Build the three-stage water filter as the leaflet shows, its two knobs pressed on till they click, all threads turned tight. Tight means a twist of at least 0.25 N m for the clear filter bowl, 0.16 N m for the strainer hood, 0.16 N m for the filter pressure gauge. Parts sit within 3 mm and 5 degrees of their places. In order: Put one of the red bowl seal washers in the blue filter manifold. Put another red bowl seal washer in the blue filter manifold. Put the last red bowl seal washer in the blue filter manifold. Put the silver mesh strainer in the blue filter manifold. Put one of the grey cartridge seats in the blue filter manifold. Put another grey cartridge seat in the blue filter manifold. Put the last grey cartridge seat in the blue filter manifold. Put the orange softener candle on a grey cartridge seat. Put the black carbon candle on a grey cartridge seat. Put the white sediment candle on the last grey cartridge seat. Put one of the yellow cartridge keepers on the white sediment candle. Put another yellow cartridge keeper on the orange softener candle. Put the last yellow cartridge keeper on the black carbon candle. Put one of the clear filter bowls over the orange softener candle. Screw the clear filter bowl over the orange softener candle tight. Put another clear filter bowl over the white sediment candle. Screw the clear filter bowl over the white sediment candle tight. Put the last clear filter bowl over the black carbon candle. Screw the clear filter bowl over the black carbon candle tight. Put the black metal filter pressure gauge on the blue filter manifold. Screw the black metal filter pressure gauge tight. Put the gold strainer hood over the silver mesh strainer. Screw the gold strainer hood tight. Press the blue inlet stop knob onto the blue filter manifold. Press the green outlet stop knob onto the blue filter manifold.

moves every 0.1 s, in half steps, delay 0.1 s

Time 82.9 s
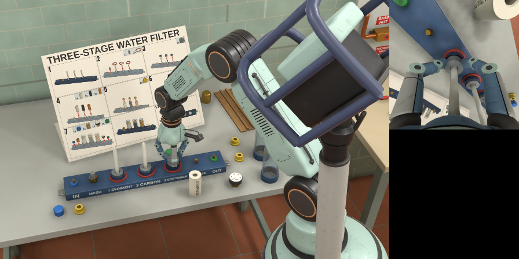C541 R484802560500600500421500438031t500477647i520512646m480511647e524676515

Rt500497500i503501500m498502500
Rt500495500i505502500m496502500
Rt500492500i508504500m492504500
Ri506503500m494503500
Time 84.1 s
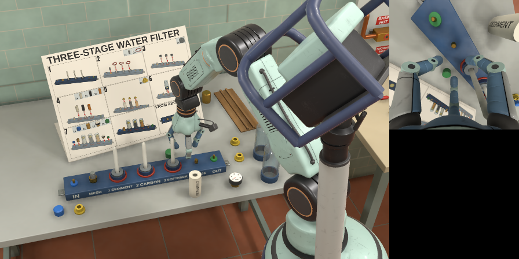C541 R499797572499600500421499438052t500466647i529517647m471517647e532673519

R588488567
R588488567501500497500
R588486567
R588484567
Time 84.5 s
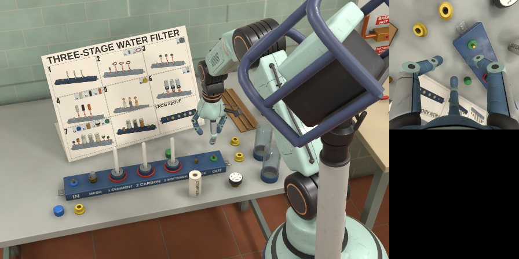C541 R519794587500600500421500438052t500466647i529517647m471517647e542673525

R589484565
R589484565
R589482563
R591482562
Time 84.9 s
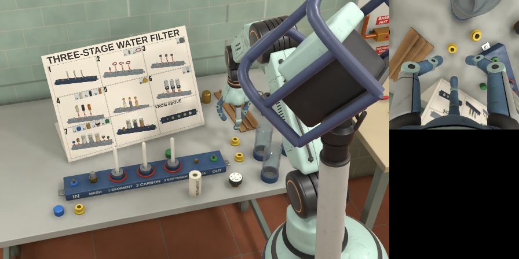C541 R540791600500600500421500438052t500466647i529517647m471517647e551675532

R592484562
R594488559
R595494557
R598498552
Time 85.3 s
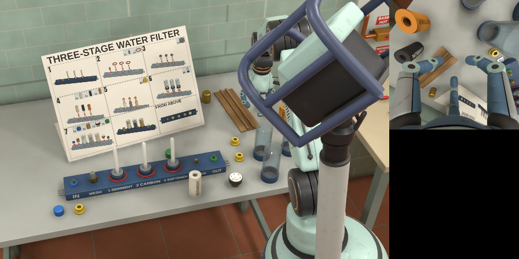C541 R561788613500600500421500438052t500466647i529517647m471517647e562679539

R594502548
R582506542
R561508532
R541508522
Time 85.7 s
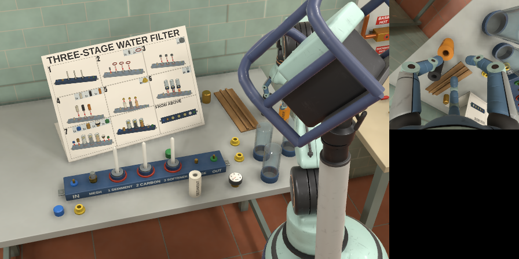C541 R579789622500600500421500438052t500466647i529517647m471517647e571685545

R520506510
R507502502
R500500500
hold
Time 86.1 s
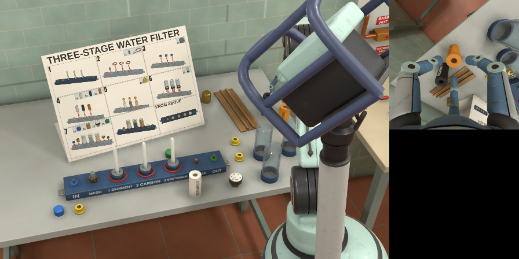C541 R582790623501600500421501438052t500466647i529517647m471517647e573687546

hold
hold
R500512500
R500526500
R500534500
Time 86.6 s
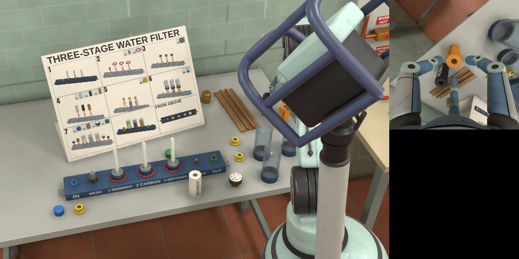C541 R582792623501600500421501438052t500466647i529517647m471517647e572688546

R501534502
R500528500
R500520500
R500510500
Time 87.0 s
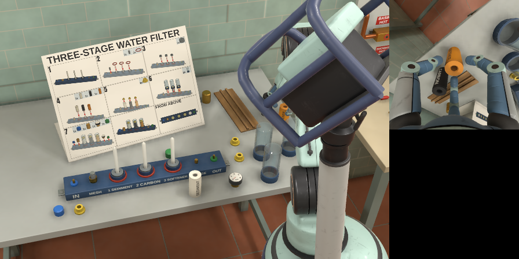C541 R582798623501600500421501438052t500466647i529517647m471517647e573691548

hold
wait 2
Rt500506500i496497500m505497500
hold
Rt500506500i496497500m505497500
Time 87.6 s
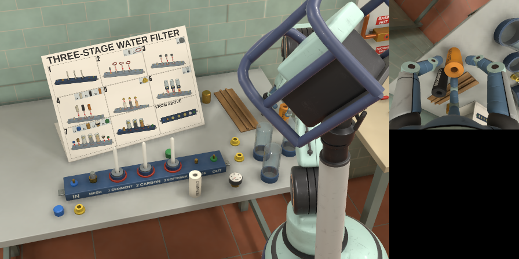C541 R582799623501600500421501438047t500469647i528516647m472516647e573691548

Rt500506500i495498500m505497500
Rt500506500i495498500m505497500
Rt500506500i495498500m505497500
Rt500506500i495497500m505497500
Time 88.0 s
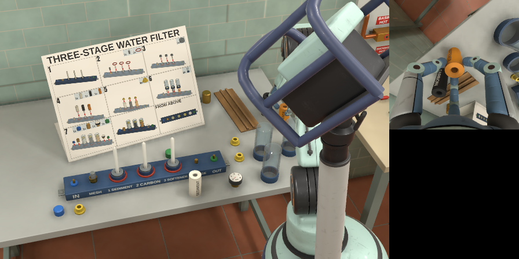C541 R582799623501600500421501438034t500476647i523513647m478513647e573691548

Rt500503498i497498498m504498498
Rt500508496i491494495m510494495
Rt500512494i485491492m516490491
Rt500514494i483490492m517490491
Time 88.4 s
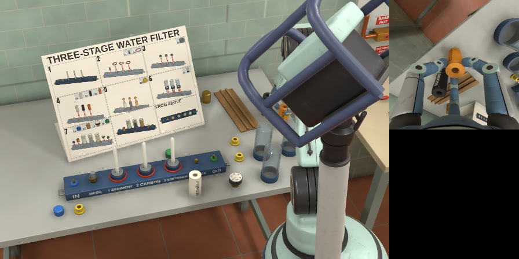C541 R582799623501600500421501438031t500478647i521512646m479512647e573691548

Ri484491493
R497498499i484492493
R487488492
R473476482m516490492
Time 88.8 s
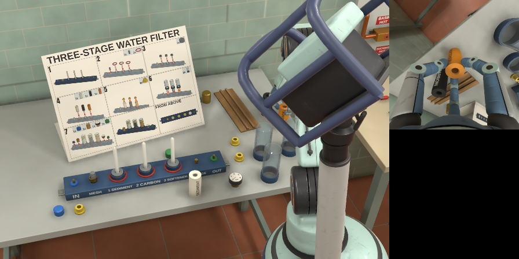C541 R582799623501600500421501438030t500478646i521511646m480512646e572690548

R451466466
R429462452
R420460445
R418460443
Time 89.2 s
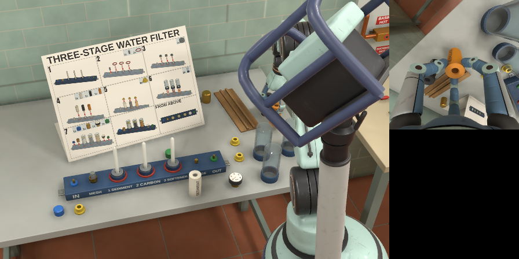C541 R569791615501600501421501438030t500478646i521512646m480512646e564680539

R418460443
R416460444
R416462444
R415460442
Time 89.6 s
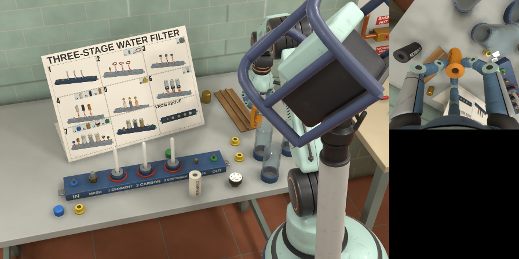C541 R550782603501600501421501438030t500478646i521512646m480512646e556670528

R418460443
R418458443i483493493m516489492
R418458445
R418458445499500503500
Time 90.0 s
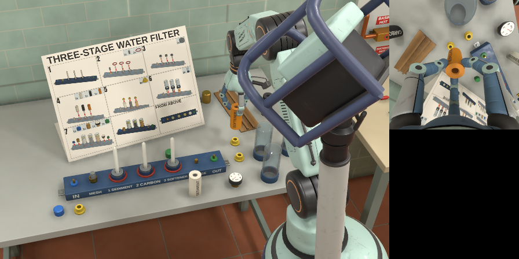C541 R532774591501600501421501438030t500478646i521512646m480512646e549664517

R418456445
R418456445
R418456445
R418458445
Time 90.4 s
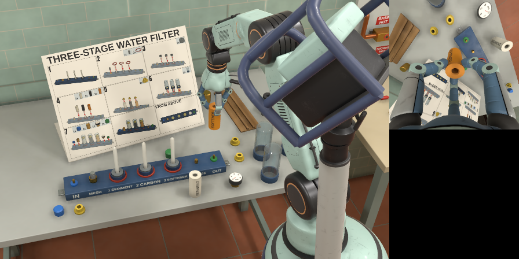C541 R513764579500600501421501438030t500478646i520512646m479511647e545660507

R418464445
R416468446
R421482448
R432496455
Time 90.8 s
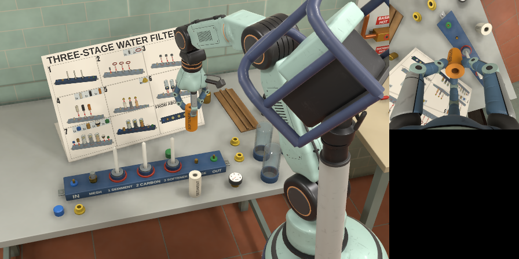C541 R494756567500600501421501438030t500478646i520512646m479511647e541659501

R449504469
R468506479
R484506489
R495502497i485492493m517491492
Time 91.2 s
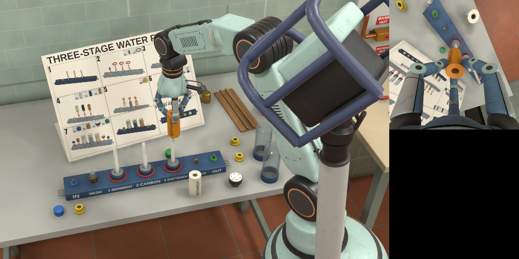C541 R484757561500600500421500438030t500478646i520512646m479511647e538660500

hold
hold
R500510500
R500520500
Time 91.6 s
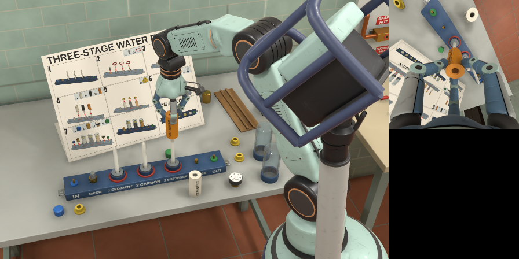C541 R484757561500600500421500438030t500478646i520512646m479512647e538660501

R500524500
R500524500
R500536500
R502550499
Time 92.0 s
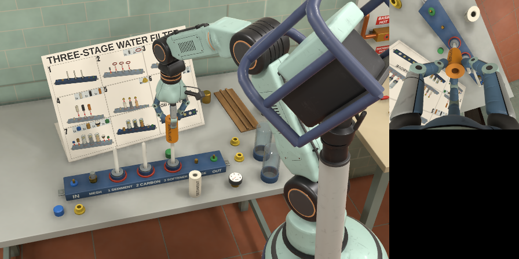C541 R484763561500600500421500438030t500478646i520512646m479512647e536662503

R502566499
R502576499
R500570500
R502556499
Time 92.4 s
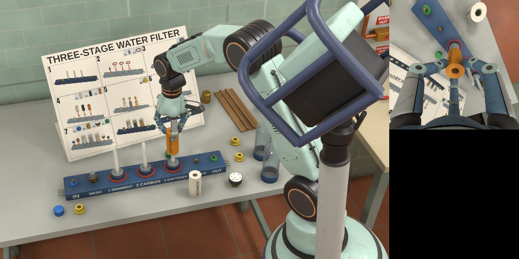C541 R484778561500600500421500438030t500478646i520512646m479512647e531666507

R502538499
R502526499
R500514500
hold
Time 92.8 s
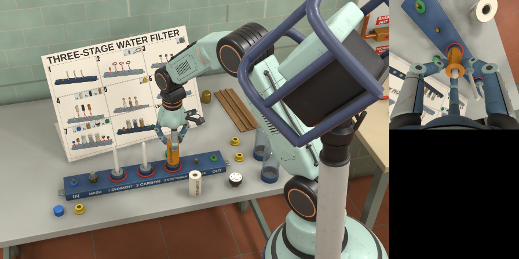C541 R484786561500600500421500438030t500479646i520512646m479512647e529669509

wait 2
Rt500506497i492496497m509495496
Rt500500499i499500500m501500500
Rt500498500i502501500m498501500
Rt500496500i503502500m497502500
Rt500491500i507504499m493504499
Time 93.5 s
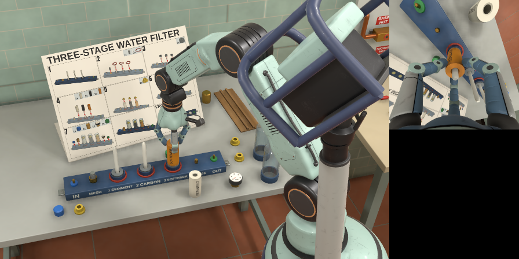C541 R484786561500600500421500438035t500476646i522513646m477513647e529669509

Rt500491500i507504500m493504500
Rt500494500i504502500m496502500
Rt500496500i503501500m497502500
R503488501t500498500m499501500
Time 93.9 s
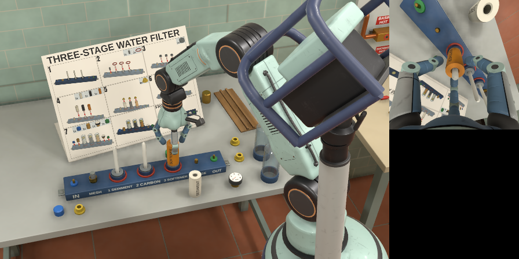C541 R484786561500600500421500438049t500467646i528516646m472516647e529669509

R508476506
R523474518
R541480535
R561484551
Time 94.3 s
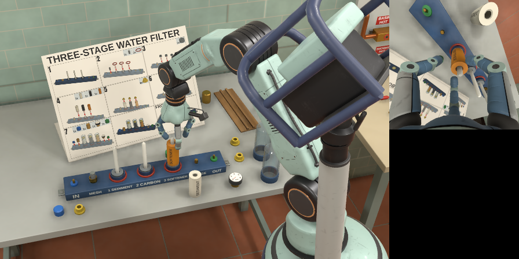C541 R490781565500600500421500438052t500466646i529517646m471517647e533667509

R575486561
R580490568
R579496573
R577506573
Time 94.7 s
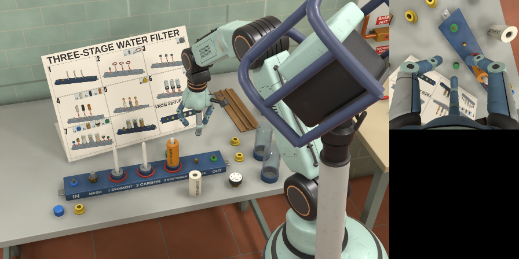C541 R507779579499600500421499438052t500466646i529517646m471517647e540666515

R577512571
R577516573
R576516576
R574516576
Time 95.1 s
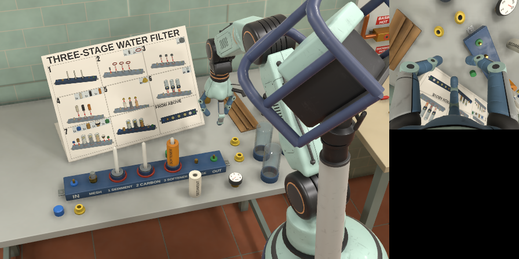C541 R525782595499600500421499438052t500466646i529517646m471517647e546671525

R572516575
R574514576
R575514578
R573512579
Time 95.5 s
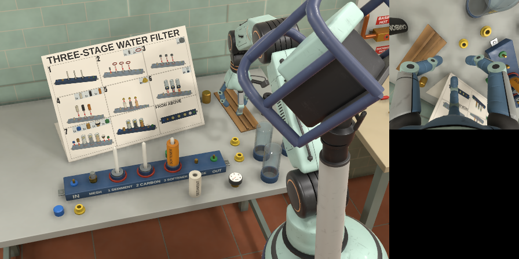C541 R541785611499600500421499438052t500466646i529517646m471517647e553679537

R573512579
R573512579
R572510577
R566510571
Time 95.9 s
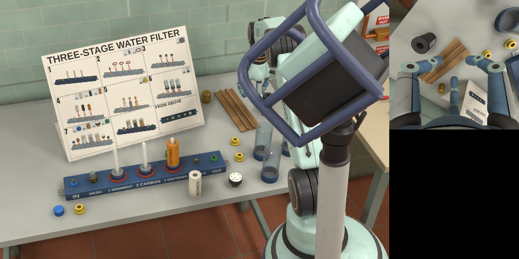C541 R558788628500600500421500438052t500466646i529517646m471517647e562691548

R559510562
R543510547
R527510531
R511506515
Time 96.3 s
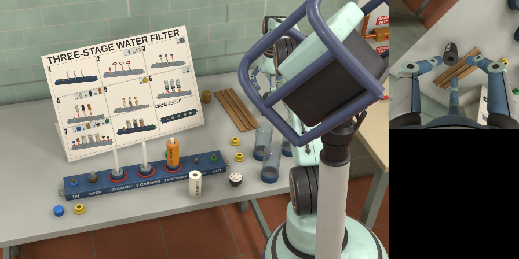C541 R568790638500600500421500438052t500466646i529517646m471517647e568703554

R504502505
hold
hold
R499510498
R501522497
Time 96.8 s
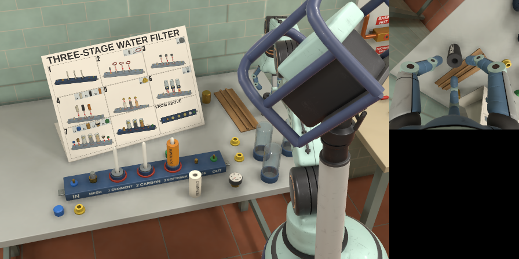C541 R569790639500600500421500438052t500466646i529517646m471517647e568704555

R501530497
R499532498
R500526500
R500518500
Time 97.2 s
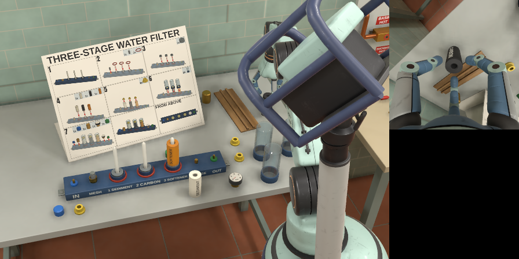C541 R569797638500600500421500438052t500466646i529517646m471517647e568706556

R500510500
hold
hold
hold
